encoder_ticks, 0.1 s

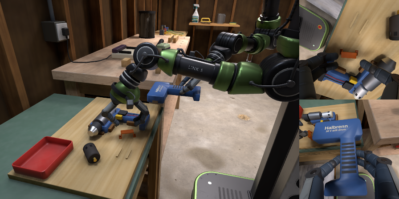R joints -54 -26 124 -2 -44 130, 349 22 892, 64 0 -77, 0 -100 0, 31, tips 0 -25 145, 12 23 145, -12 23 145. L joints -3 -2 101 -19 -64 -149, 511 229 827, 0 -1 -100, 91 42 -1, 45, tips 0 32 129, 12 -31 131, -12 -30 130. Torso joints 668. Base. Camera 315 736 1183, 21 -88 -44, -97 -24 2
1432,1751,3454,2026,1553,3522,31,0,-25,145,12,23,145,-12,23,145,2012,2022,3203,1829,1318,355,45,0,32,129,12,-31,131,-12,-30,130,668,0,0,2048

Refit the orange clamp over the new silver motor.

1431,1750,3455,2025,1554,3523,16,0,19,119,12,-14,126,-12,-13,127,2010,2023,3197,1824,1322,359,46,0,32,130,12,-32,132,-12,-32,131,668,0,0,2048
